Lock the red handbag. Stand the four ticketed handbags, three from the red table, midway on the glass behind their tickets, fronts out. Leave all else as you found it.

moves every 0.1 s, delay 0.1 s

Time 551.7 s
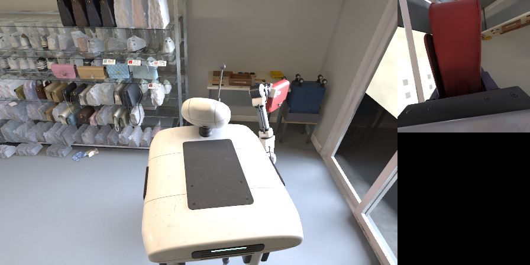C536 R606639544562533571424506564060e584702472

B513544491
B512543491
B512542491
B512541491
B512539492
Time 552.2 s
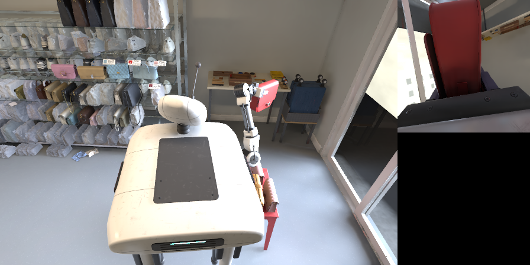C536 R588639545565533569426506567060e564702473

B511538492
B510536493
B510534492
B509532493
B509531493
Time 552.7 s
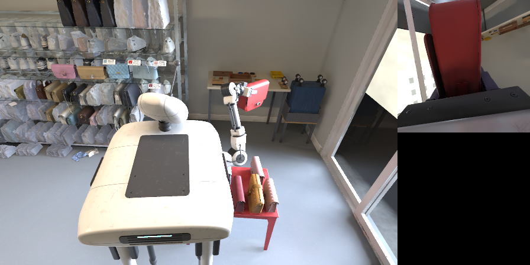C536 R574639547567533567428506569060e548702475

B508529494
B508527494
B507524495
B507522496
B506520496
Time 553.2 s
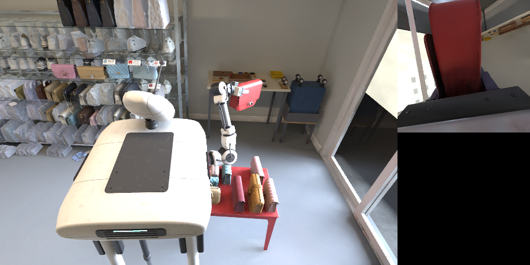C536 R563639548568533566429506570060e536702477

B505519496
B504517496
B504514497
B504511498
B503509498
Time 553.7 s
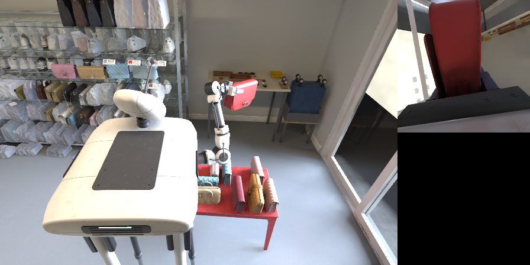C536 R556639549569533565430506571060e529702478

B502507499
hold
B500502500
B500501499
B502502499
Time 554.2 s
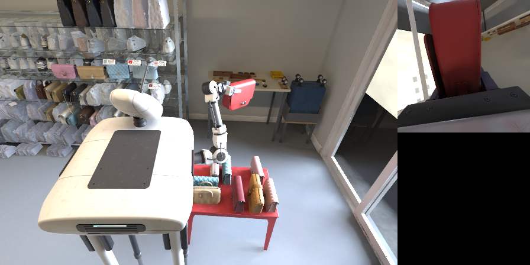C536 R554639549569533565430506571060e528702478

B503503499
B504506499
B505508499
B506509499
B507510498
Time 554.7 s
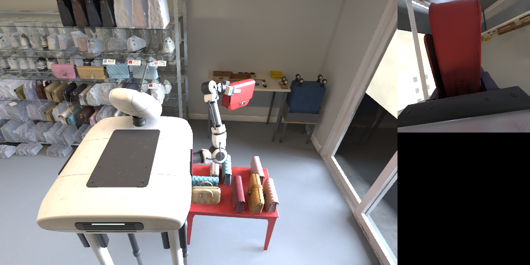C536 R552639550569533564430506571060e525702480

B508512498
B510514497
B511516497
B512517497
B512519497
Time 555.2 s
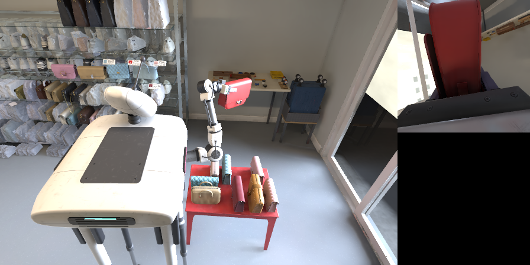C536 R547639554570533564431506572060e518702484

B514520497
B515522496
B516523496
B517525495
B518526495
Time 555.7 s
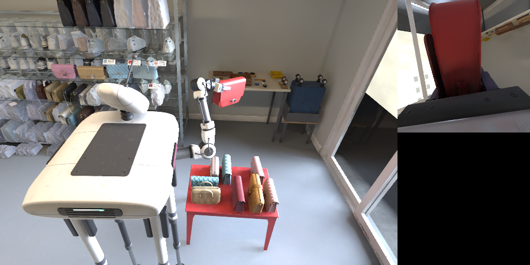C536 R538639560570533563432506573060e508702490

B519528495
B520529495
B521530495
B522532494
B523533494
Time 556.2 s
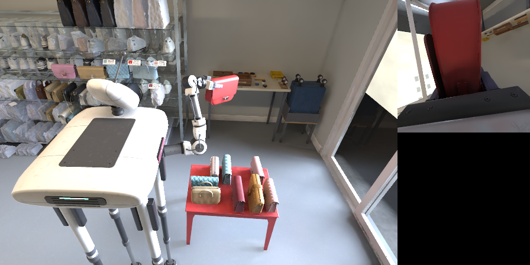C536 R527639568572533562433506574060e495702499

B524535494
B524535494
B525537494
B526538493
B527539493
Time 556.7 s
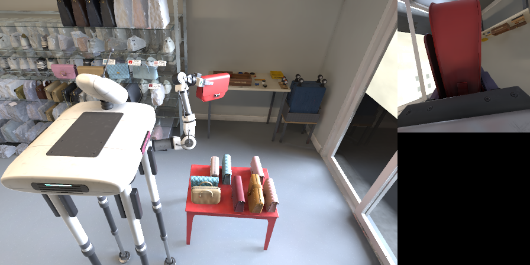C536 R513639578573533560435506576060e479702510

B528540493
B528541493
B529542492
B530543492
B531544492
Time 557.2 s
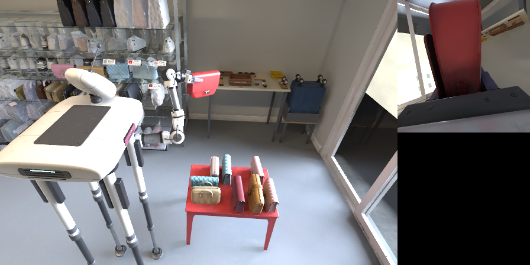C536 R496639590574533558437506577060e461702524

B531545492
B531545492
B532546492
B532547492
B533548492
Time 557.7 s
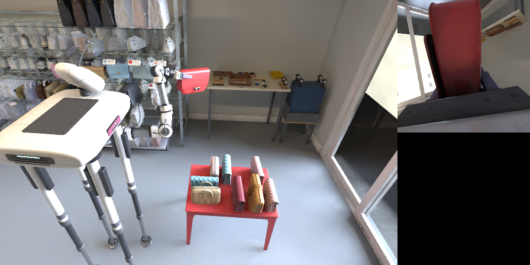C536 R479639604576533556439506579060e442702539

B533548491
B534548491
B534549491
B534550492
B534550491
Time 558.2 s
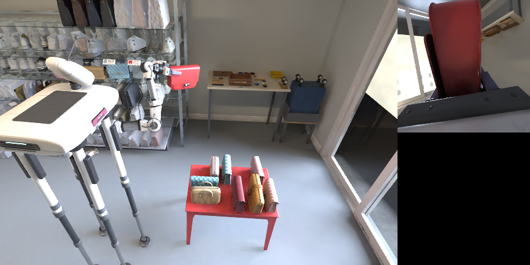C536 R461639620578533554441506581060e421702556

B535550491
B535550491
B535550491
B535550491
B535551491
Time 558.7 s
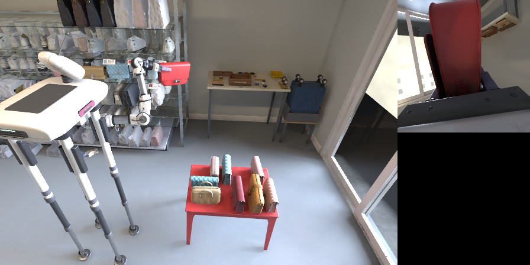C536 R442639637579533551444506583060e401702574

B535551491
B535551491
B535550491
B535550491
B535550491
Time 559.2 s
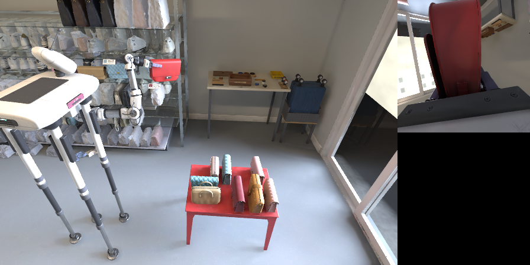C536 R424639654581533549447506584060e381702592

B535550491
B534550491
B534549491
B533549492
B533548492
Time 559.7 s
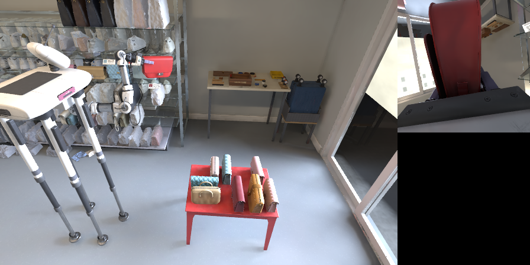C536 R407639672582533546449506586060e362702611

B533548492
B533547491
B532546491
B532545492
B531545492
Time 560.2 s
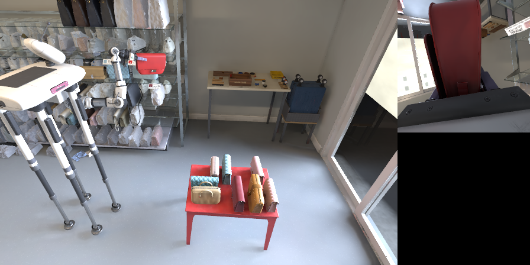C536 R391639689584533544452506587060e345702630

B531544492
B530544492
B529542493
B528541493
B528540493
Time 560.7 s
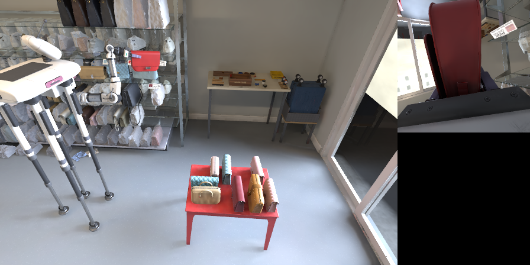C536 R377639705585533541454506589060e329702647

B527540493
B526539493
B525537493
B525536494
B524535494
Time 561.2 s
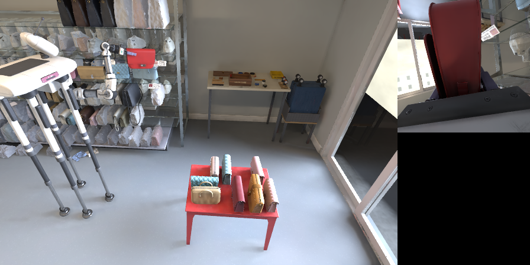C536 R365639720586533539457506590060e316702663

B523533494
B522532494
B522531495
B521530495
B519528495
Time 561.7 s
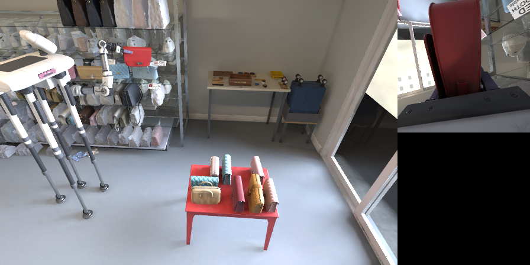C536 R355639733587533538458506591060e305702677

B518526495
B517525495
B517524496
B515522496
B514521497
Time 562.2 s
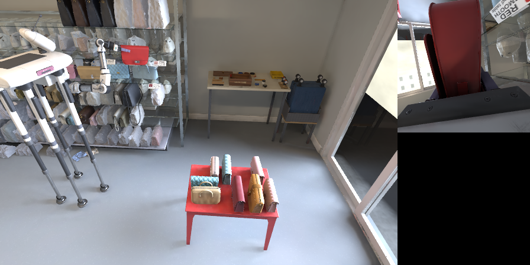C536 R348639743587533536460506591060e297702687

B513519496
B512518497
B511516497
B510514498
B509512498
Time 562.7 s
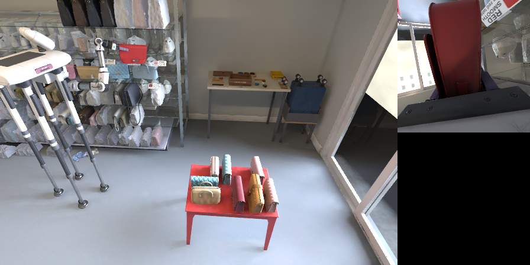C536 R342639750588533535461506592060e291702695

B507511498
B506510498
B505508498
B504506499
B503504499
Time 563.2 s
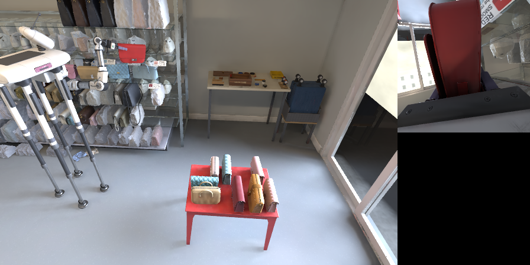C536 R339639754588533535461506592060e288702698

hold
hold
hold
R497498501500501496500
R493496503500503493500
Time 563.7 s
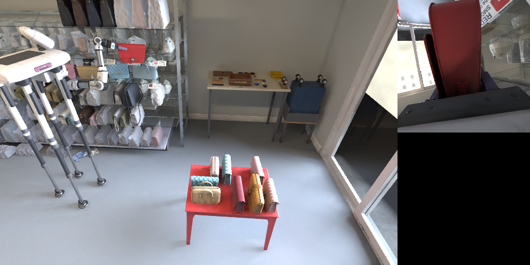C536 R339639754588533534462506592060e288702699

R490495504500504491500
R490495505500504491500
R488497510500506492500
R487499517500508494500
R485502527500511496500
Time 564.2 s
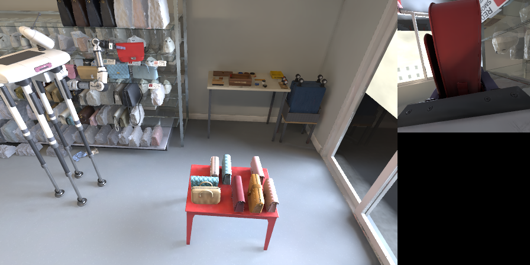C536 R334637758594521526471512595060e288703700

R487504535500512498500
R493504538500512499500e501479531
R500502538500510499500
R504500536500509498500
R505499537500509498500
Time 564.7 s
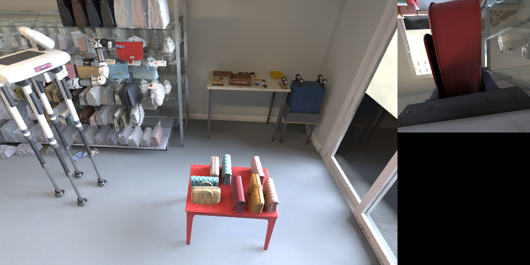C536 R331639775598520507491512599060e289694716

R505499537500509499500
R504500536500508499500e494484533
R504501532500507499500e493484530
R503502526500506498500
R501504515500504498500
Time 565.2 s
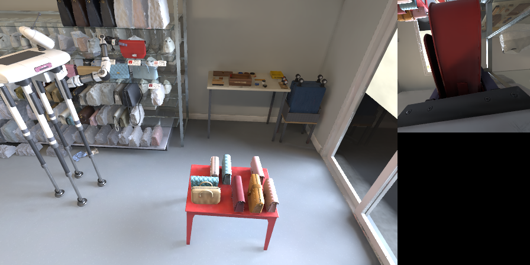C536 R334640793598520492506513599060e286687732

R500507506
R500505500
R500502500
hold
hold
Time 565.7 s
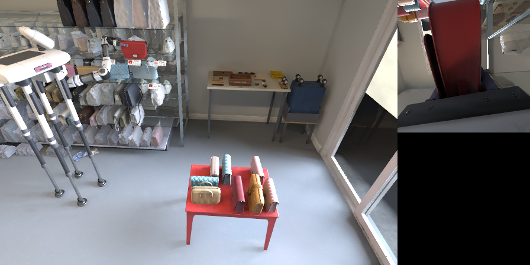C536 R335643796598519489508513599060e286689733

hold
hold
R500498499
hold
R500498499
R500498499
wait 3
R499500500
R499502500
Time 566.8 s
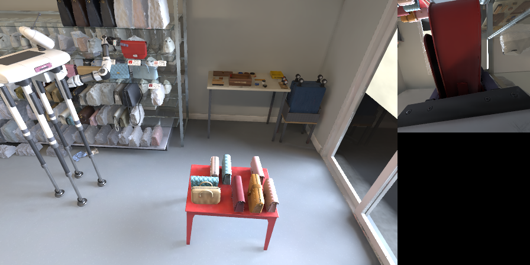C536 R335643796598519490508513599060e286689733

R499504500
R500505500
R499505500
R499504500
R499505500
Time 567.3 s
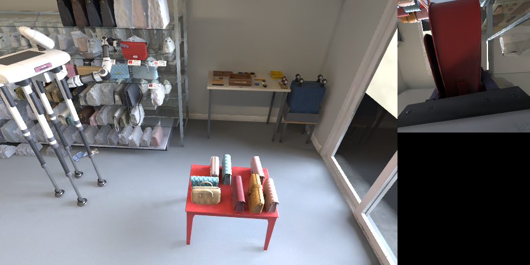C536 R334645796598519489508512599060e286691733

R500499500500500499500
R501499500499500500500
hold
R500499500
hold
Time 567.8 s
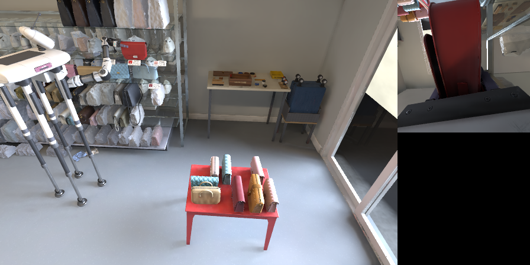C536 R334645796598519490508513599060e286691733

hold
R500500500500500501532
hold
hold
hold
hold
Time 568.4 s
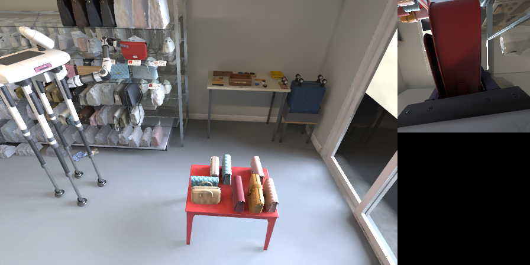C536 R334645796598519490508513599077e286691733

hold
hold
R494500501501500500500
R486496503503500500500e499485494
R481494503503499499500e496451471
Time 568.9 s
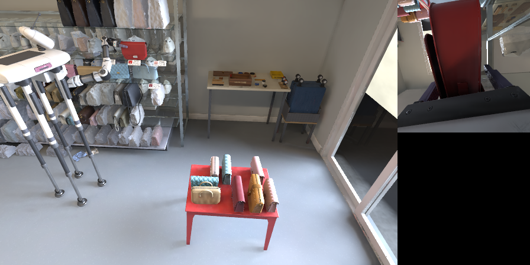C536 R333645796598519490508512599092e286689733

R476495499504501500500e491437465
R470498497505501501500e485438470
R464497500506500501500e482447479
R463495498506498501500e481454480
R470495485505493501500e489475468
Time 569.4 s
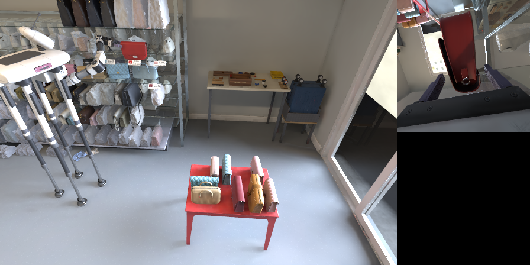C536 R318643797598519492508504600092e279661719

R481496468503487502500e499499450
R492498455501483503500e506519436
R498499449500482504500e505530431
R500499447499482505500e501536432
R501500446499482505460e495538434
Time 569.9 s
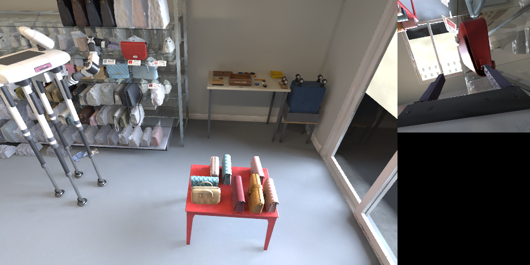C536 R310642779596523516483500599092e279668689

R503501448499482506460e490538439
R504503452500483507460e490541450
R508510470504486509500e496541471
R513518492509489511460e503539490
R518523509511492513464
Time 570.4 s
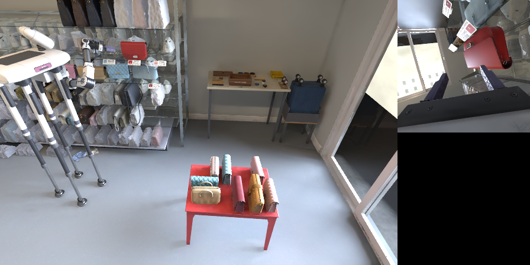C536 R312644757584533543457494590061e277688669

R520524515512493513500
R519523516513494513500
R519523514513495514500
R518522513512495514500
R518521511511495514500
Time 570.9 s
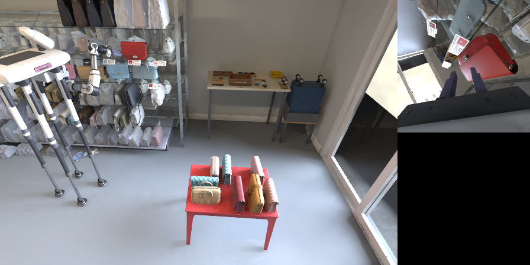C536 R322655764569540560452464580032e281705675

R518520509511495514500e502526508
R518519507512495515500e501523508
R517517506512495515500
R516515505512495515500
R516512503512495514500
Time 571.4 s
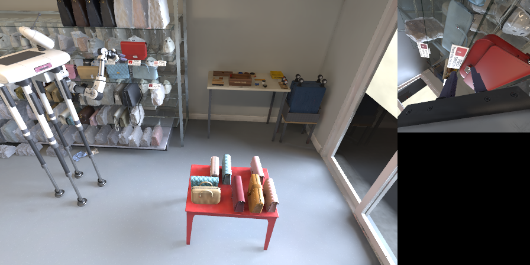C536 R331665768553542574457438566032e282717679

R516510502512494514500
R515508500512494513500
R514506499512495514500
R513503498512495513500e500508506
R512500497513494513500
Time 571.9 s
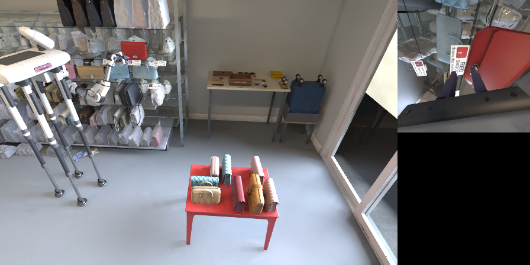C536 R339669768535536587470417546032e282724684

R510497496513494513500
R509496495513494513500
R508494494513494513500
R507492493513493512500
R506489492513493511500
